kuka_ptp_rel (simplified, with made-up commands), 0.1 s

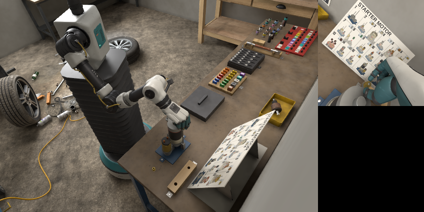R joints 31 15 97 1 -85 16, 577 -357 202, 11 -5 -99, 94 -32 12, 8, tips 15 31 124, 15 64 125, 7 43 67, -10 40 60, -22 40 54. Torso joints 441. Base. Camera 684 -927 970, -23 64 -73, 97 24 -10

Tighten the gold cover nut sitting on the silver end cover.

PTP_REL {A1 0.08, A2 3.77, A3 -0.48, A4 10.50, A5 1.02, A6 -8.58}
GRIP(8.2)
SET_little({little_x 0.4, little_y -1.6, little_z 1.9})
